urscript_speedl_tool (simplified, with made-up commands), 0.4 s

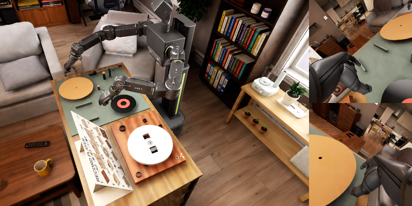R -570 1002 1211, 10 98 -18, -88 0 -48, 41, tips 13 3 105, 13 76 105, 5 37 62, -8 33 56, -18 33 50. L -246 942 875, -4 99 11, 93 0 36, 41, tips 13 -3 104, 13 -76 105, 5 -37 63, -8 -34 55, -18 -32 50. Base. Camera 1067, 4 73 69, 100 -6 0

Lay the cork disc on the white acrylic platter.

right: speedl(in_tool([-0.001, 0.002, 0.000, 0.00, 0.00, 0.00]), a=5)
right: rq_move(128)
right: set_thumb([0.000, 0.000, 0.000])
right: set_index([0.000, 0.000, 0.000])
right: set_middle([0.000, 0.000, 0.000])
right: set_ring([0.000, 0.000, 0.000])
right: set_little([0.000, 0.000, 0.000])
left: speedl(in_tool([0.175, -0.147, 0.066, 0.03, 0.09, -0.13]), a=5)
left: rq_move(127)
left: set_thumb([0.000, 0.000, 0.000])
left: set_index([0.000, 0.000, 0.000])
left: set_middle([0.000, 0.000, 0.000])
left: set_ring([0.000, 0.000, 0.000])
left: set_little([0.000, 0.000, 0.000])
set_base([0.000, 0.000, 0.000])
